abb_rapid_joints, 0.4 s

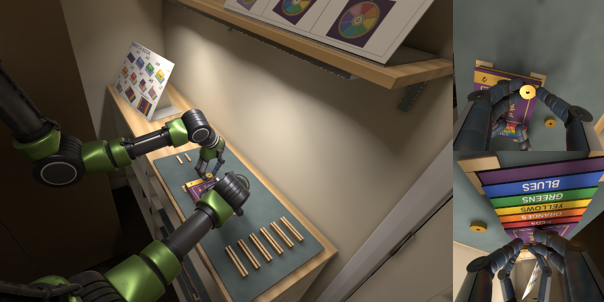R joints -24 12 82 -157 42 27, 563 116 937, -4 67 -74, -100 -5 0, 15, tips 0 -16 145, 12 15 147, -12 16 147. L joints -5 7 97 -11 -66 -162, 573 195 933, -1 0 -100, 98 20 -1, 19, tips 0 19 145, 12 -17 147, -12 -17 146. Torso joints 735. Camera 263 -350 1527, 44 66 -61, 87 -48 11
T_ROB_R: MoveAbsJ [-23.6,11.7,82.1,-157.3,41.8,27.1], vmax, fine, tool0;
T_ROB_R: g_MoveTo 15.1;
T_ROB_R: Set_thumb [0.0,-16.5,145.0];
T_ROB_R: Set_index [11.5,15.4,146.6];
T_ROB_R: Set_middle [-11.5,16.0,146.7];
T_ROB_L: MoveAbsJ [-5.3,7.3,97.0,-11.4,-66.5,-162.3], vmax, fine, tool0;
T_ROB_L: g_MoveTo 19.4;
T_ROB_L: Set_thumb [0.0,19.4,145.2];
T_ROB_L: Set_index [11.5,-17.2,146.5];
T_ROB_L: Set_middle [-11.5,-16.8,146.0];
Set_torso [735.1];

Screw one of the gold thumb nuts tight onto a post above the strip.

T_ROB_R: MoveAbsJ [-23.6,11.7,81.6,-157.3,41.4,26.9], vmax, fine, tool0;
T_ROB_R: g_MoveTo 16.7;
T_ROB_R: Set_thumb [0.0,-16.6,145.0];
T_ROB_R: Set_index [11.5,18.9,148.3];
T_ROB_R: Set_middle [-11.5,16.1,146.7];
T_ROB_L: MoveAbsJ [-10.5,14.0,88.2,-37.6,-90.5,-108.4], vmax, fine, tool0;
T_ROB_L: g_MoveTo 23.3;
T_ROB_L: Set_thumb [0.0,20.9,144.1];
T_ROB_L: Set_index [11.5,-20.2,146.5];
T_ROB_L: Set_middle [-11.5,-19.3,146.1];
